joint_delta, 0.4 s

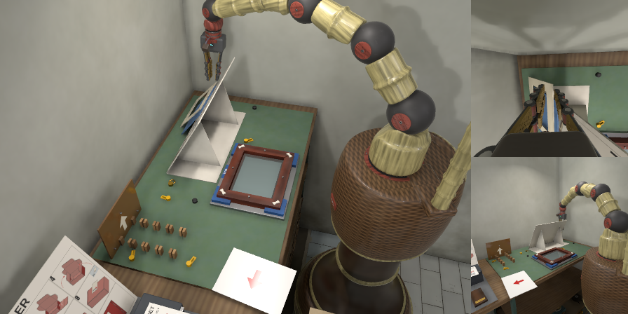R joints 46 43 22 47 2 64 63, 592 -566 164, 7 -2 -100, -94 34 -7, 21. Torso joints 298. Base. Camera 576 845 1035, -3 -72 -69, -100 7 -3

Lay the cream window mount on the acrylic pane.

R500501508505501483500500 B500500500
